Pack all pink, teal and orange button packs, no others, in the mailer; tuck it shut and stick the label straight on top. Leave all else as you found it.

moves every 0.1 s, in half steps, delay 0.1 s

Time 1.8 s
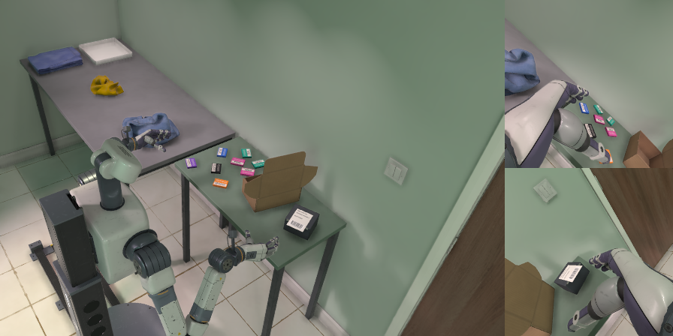C540 R540816534523528593597502475096t515488623i521606624m504606625r487607622l472604602e475862445 L430800653597524498497507400096t515512623i521394624m504394625r487393622l472396602e363865597

hold
L500470500
L500426500
L500394500
L500384500
L500384500
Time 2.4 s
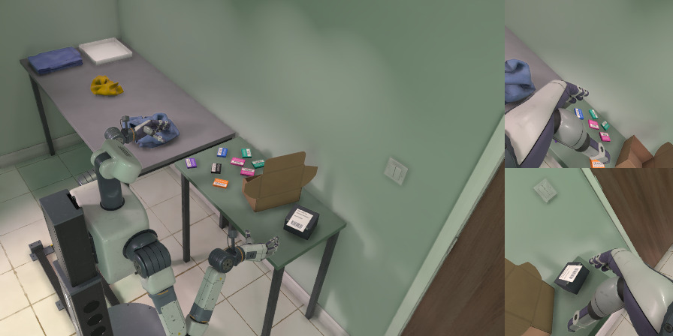C540 R540816534523528593597501475096t515488623i521606624m504606625r487607622l472604602e475862445 L430784653597525498497507400096t515512623i521394624m504394625r487393622l472396602e364857612

L500384500
L500384500
L500384500
L500384500
L499384498
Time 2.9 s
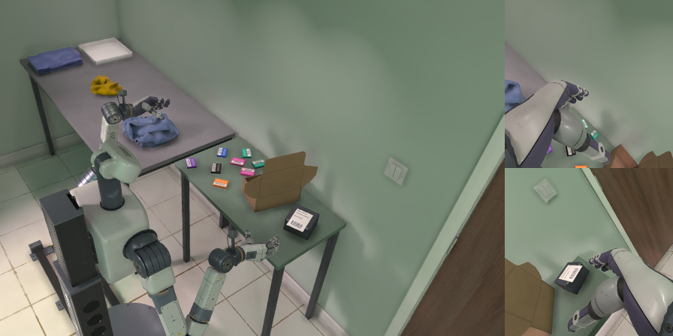C540 R540816534523528593597501475096t515488623i521606624m504606625r487607622l472604602e475862445 L431754653597525498497507400096t515512623i521394624m504394625r487393622l472396602e363828639

L499384498
L497384499e503382528
L497412499
L500456500
hold
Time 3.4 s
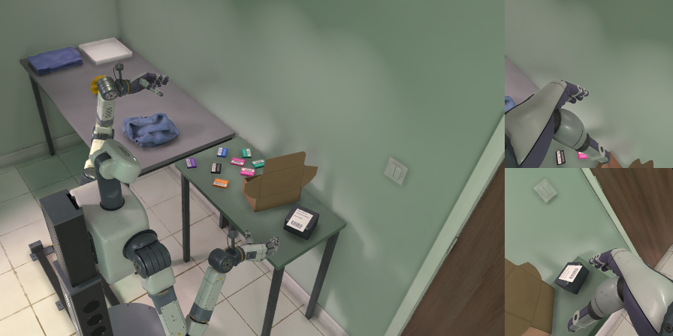C540 R540816534523528593597502475096t515488623i521606624m504606625r487607622l472604602e475862445 L430728653597525499497506400096t515512623i521394624m504394625r487393622l472396602e362797648

hold
hold
B500501499
B500504493
B500509483
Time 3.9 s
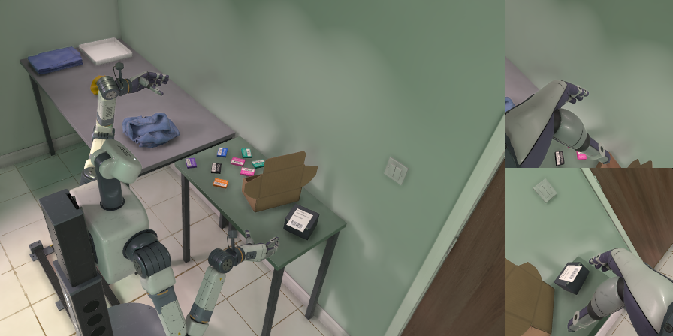C540 R540816534524528593597502475096t515488623i521606624m504606625r487607622l472604602e475862445 L431728653597525498496507400096t515512623i521394624m504394625r487393622l472396602e362797648

L498500501 B500516472
B499523461
B498529451
B497535442
B495539436
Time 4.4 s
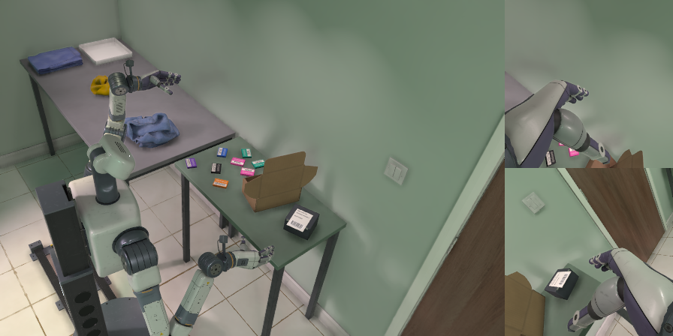C540 R534816523536528589592502462096t515488623i521606624m504606625r487607622l472604602e460862444 L443728656596525485483507402096t515512623i521394624m504394625r487393622l472396602e373796659

B493542430
B490544426
L500500500 B487546422
B484546421
B481544423
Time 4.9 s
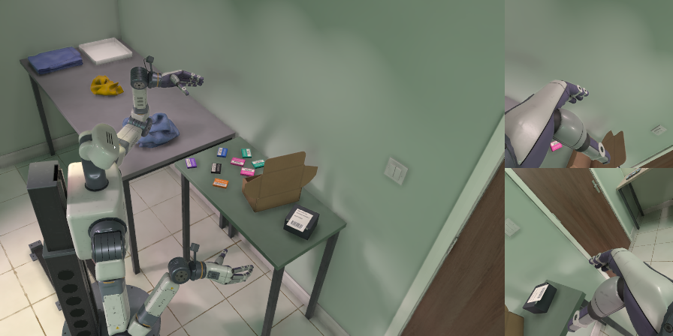C540 R515816502559528575578502438096t515488623i521606624m504606625r487607622l472604602e423862447 L463728656588525459456507410096t515512623i521394624m504394625r487393622l472396602e396796677

B480541426
B479537430
B479532435
B481527443
B482522451
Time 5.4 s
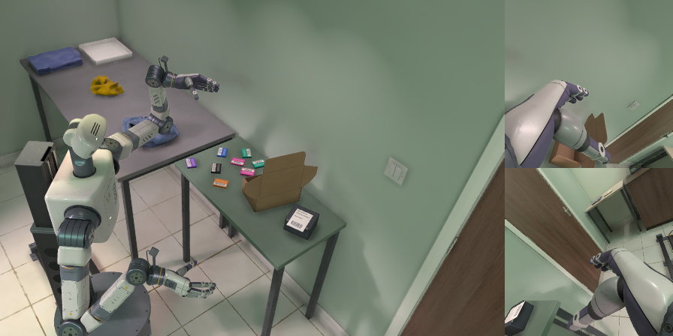C540 R485816485577528557559501419096t515488623i521606624m504606625r487607622l472604602e382862456 L476728646574525437434507425096t515512623i521394624m504394625r487393622l472396602e418796685

B485517461
B489512472
B493507483
hold
hold
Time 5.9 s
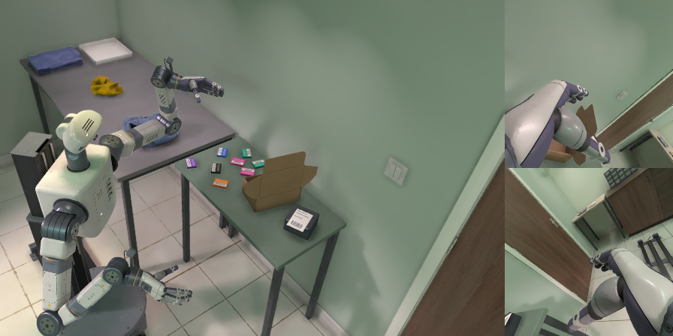C540 R470816479583528548549501413096t515488623i521606624m504606625r487607622l472604602e361862463 L480728640566524429426507433096t515512623i521394624m504394625r487393622l472396602e428796685

hold
hold
hold
L514524502513510498500t500494501i500506501m500507500r500507500l500505503
L530546503525520497500t500489501i500512501m500512500r500512500l500509505
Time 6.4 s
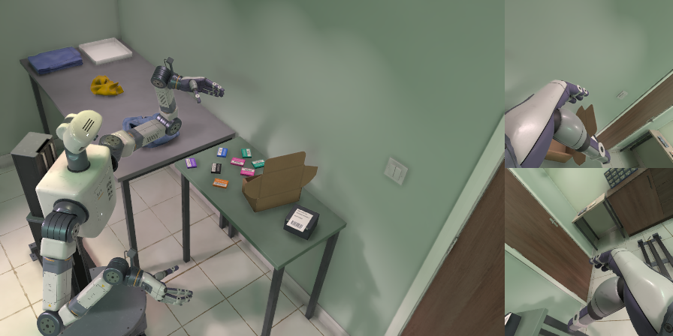C540 R471816479583528548550501413096t515488623i521606624m504606625r487607622l472604602e361862463 L480728640566525429426508434096t515512623i521395624m504394625r487393622l472396602e428797685

L539558507529522495500t500487501i500514501m500512500r500512500l500509504
L537558506529524495500t500488500i500511500m500512500r500512500l501510504
L536558505530524494500t500488500i500511500m500512500r500512500l501508503
L537556502530524494500t500488500i500511500m500512500r500512500l500517502
L537556502530522497500t500488500i500511500m500512500r500512500l500514501
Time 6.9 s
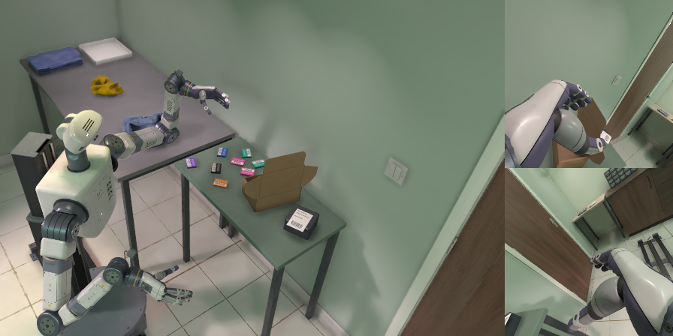C540 R471816479583528548550502413096t515488623i521606624m504606625r487607622l472604602e361862463 L489743641552542425414526455062t515492624i521415626m504414625r488414622l473411609e426809684

L538558504530522497500t500489500i500510500m500510500r500510500l500509499
L536556505530522494500t500490499i500505499m500503499r500506500l500501499
L535556503530524494500t500499500i500503500m500503500r500503500l500501500
L537556502531524496500t500495499i500505499m500503499
L537556502531524496500t502480495i500513498m500508499
